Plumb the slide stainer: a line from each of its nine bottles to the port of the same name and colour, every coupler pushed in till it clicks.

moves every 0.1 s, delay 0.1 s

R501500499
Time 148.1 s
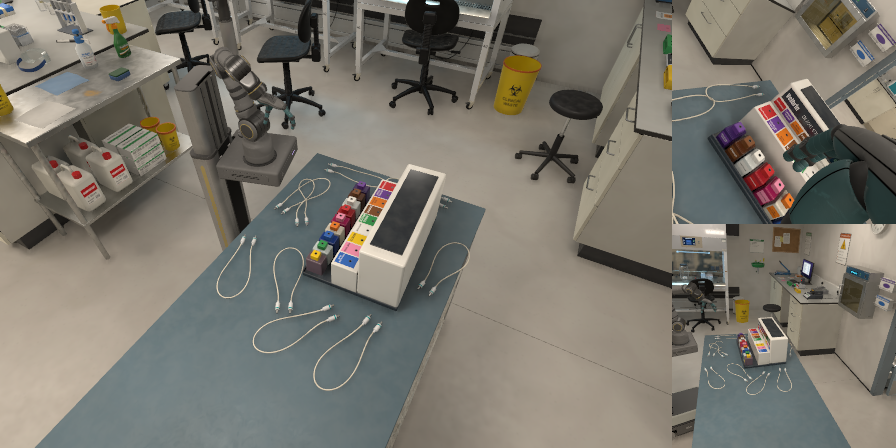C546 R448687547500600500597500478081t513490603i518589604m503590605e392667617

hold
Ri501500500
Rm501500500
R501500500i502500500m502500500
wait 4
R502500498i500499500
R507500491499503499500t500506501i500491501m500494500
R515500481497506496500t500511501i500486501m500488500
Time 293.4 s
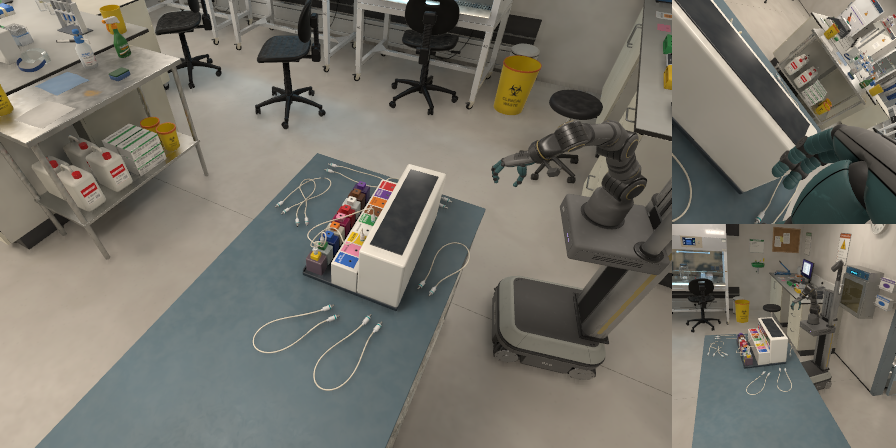C546 R620694479503600506411500546041t513513604i520566605m505566605e706679501

B502540449
B502535455
B501529462
B501524468
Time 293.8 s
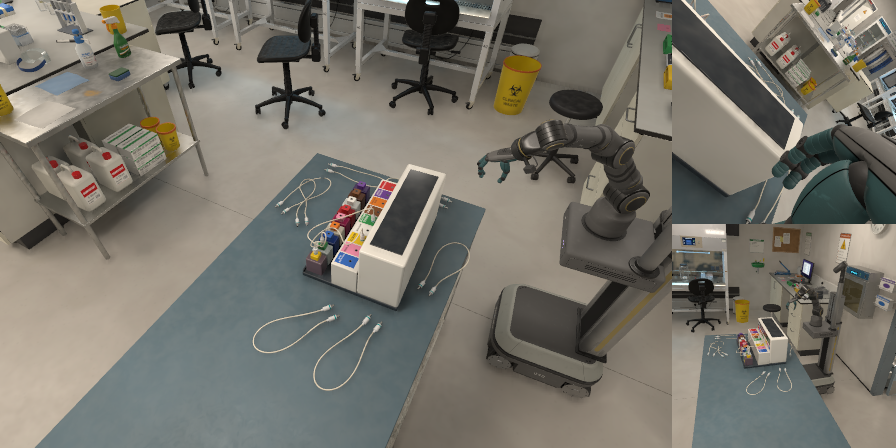C546 R611694484504600506419500559041t513513604i520566605m505566605e700679494

B500519476
B500514483
B500508490
B500504496
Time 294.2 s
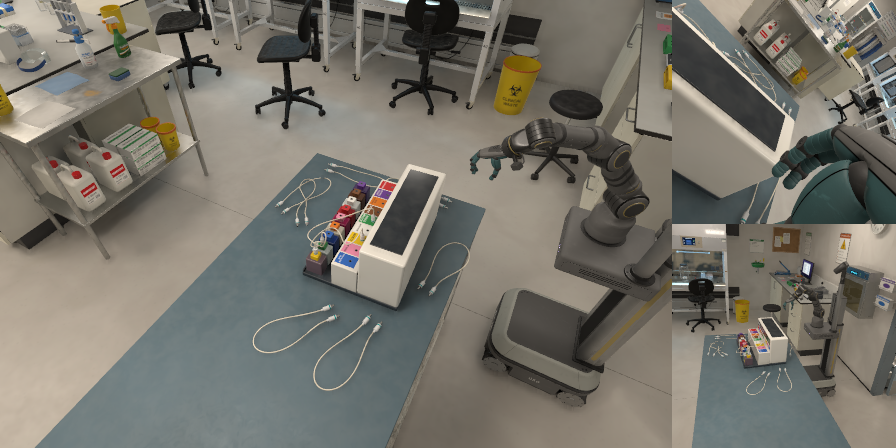C546 R607694488505600506424500565041t513513604i520566605m505566605e696679491

B501508500
B502519501
B504532500
B505543500
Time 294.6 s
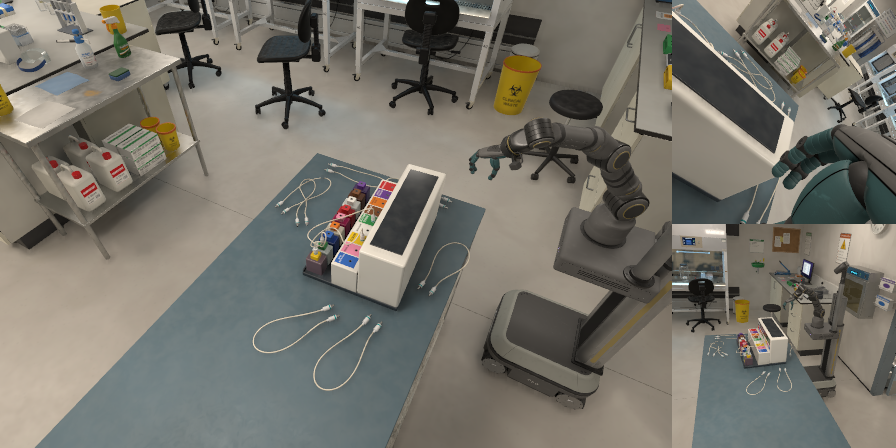C546 R606694486504600505424500565041t513513604i520566605m505566605e694679488

B506552500
B507559500
B507565500
B508570500
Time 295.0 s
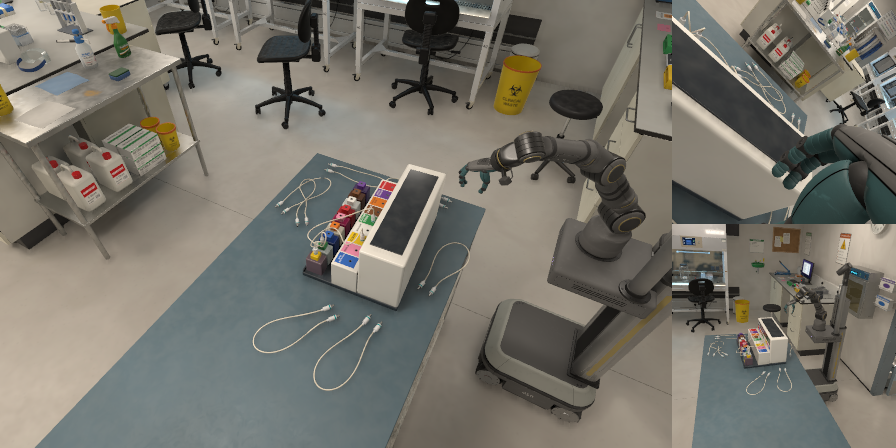C546 R594694470504600505424500565041t513513604i520566605m505566605e682679472

B508573500
B509573500
B508572500
B508569500
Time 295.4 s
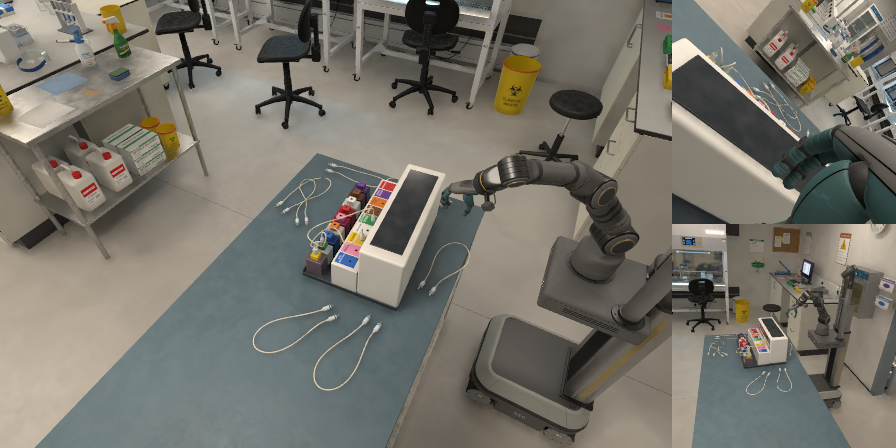C546 R576694447505600506424500565041t513513604i520566605m505566605e665679449

B507564500
B506556500
B505548500
B504538500
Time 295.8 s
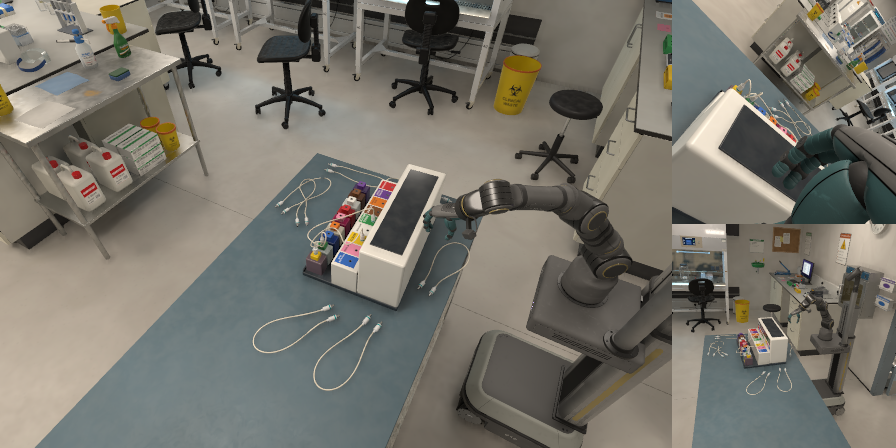C546 R561695426505600506424500565041t513513604i520566605m505566605e650679428

B504527500
B502516500
hold
hold
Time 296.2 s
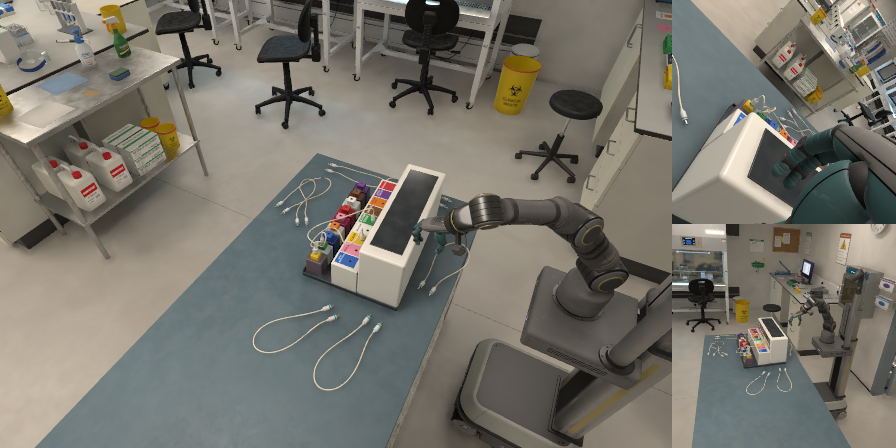C546 R554694416505600506424500565041t513513604i520566605m505566605e643679419

hold
hold
hold
R497508500
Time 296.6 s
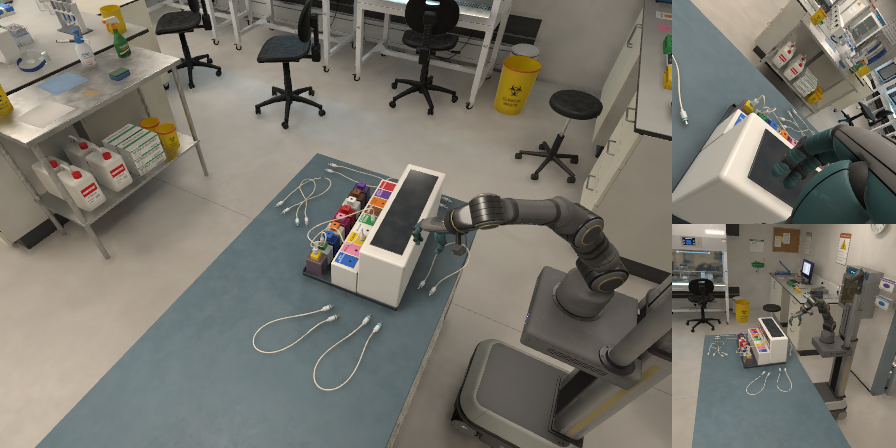C546 R554694416504600505424500565041t513513604i520566605m505566605e643679418

R493518499
R485536496
R478552493
R472566491
